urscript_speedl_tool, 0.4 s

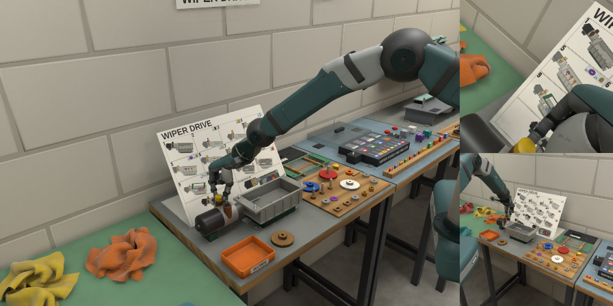R -51 512 839, -11 99 -12, -75 -1 66, 8, tips 16 30 124, 16 61 125, 7 45 63. Base. Camera 1472, -2 41 91, 100 4 0

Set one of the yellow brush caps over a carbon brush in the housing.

speedl(in_tool([0.000, 0.000, 0.000, 0.00, 0.00, 0.00]), a=5)
rq_move(214)
set_thumb([-0.003, -0.039, 0.008])
set_index([-0.005, 0.042, 0.009])
set_middle([0.000, 0.000, 0.003])
set_base([0.000, 0.000, 0.000])
